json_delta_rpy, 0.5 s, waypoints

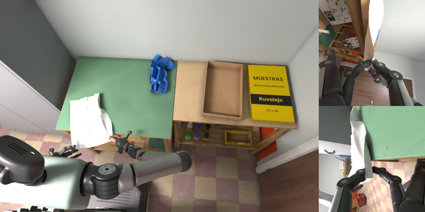R 379 -68 800, 45 79 -41, 9 -50 -86, 0, tips 0 -12 144, 23 101 131, 0 6 145, -23 100 132. L 282 161 832, 70 -70 -10, 14 0 99, 0, tips 0 9 147, 23 -89 140, 0 -8 149, -23 -78 145. Base. Camera 2 -504 2150, 42 10 -90, 10 -99 -6

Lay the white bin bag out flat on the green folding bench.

{"right": {"position": {"x": 8.8, "y": -24.4, "z": 0.2}, "grip": 0.06, "thumb": {"thumb_x": 0.0, "thumb_y": -1.9, "thumb_z": 1.2}, "index": {"index_x": 0.0, "index_y": 1.4, "index_z": -1.6}, "middle": {"middle_x": 0.0, "middle_y": 6.4, "middle_z": 2.4}, "ring": {"ring_x": 0.0, "ring_y": 2.9, "ring_z": -2.8}}, "left": {"position": {"x": -0.2, "y": 0.0, "z": 0.1}, "thumb": {"thumb_x": 0.0, "thumb_y": -15.8, "thumb_z": -7.8}, "index": {"index_x": 0.0, "index_y": -0.9, "index_z": -0.4}, "middle": {"middle_x": 0.0, "middle_y": 23.1, "middle_z": -11.9}, "ring": {"ring_x": 0.0, "ring_y": -0.1, "ring_z": -0.1}}, "base": {"forward": 0.1, "left": 0.0, "turn_left": 0.0}}
